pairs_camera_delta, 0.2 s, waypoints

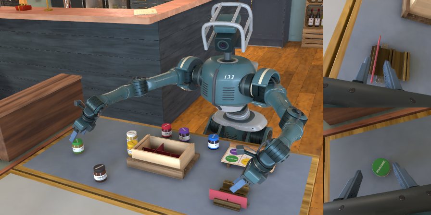R -382 127 1628, -48 67 56, 44 -37 82, 69. L 254 267 1225, -49 65 58, 46 -38 81, 30. Base. Camera 840, -5 -92 -40

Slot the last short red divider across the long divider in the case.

R: position x=+1 y=+1 z=+1 rotation rx=+0.1 ry=-0.7 rz=+0.0 | L: position x=-4 y=+8 z=+3 rotation rx=-0.2 ry=+0.0 rz=-0.3 | base forward=+0 left=+0 turn_left=+0.0
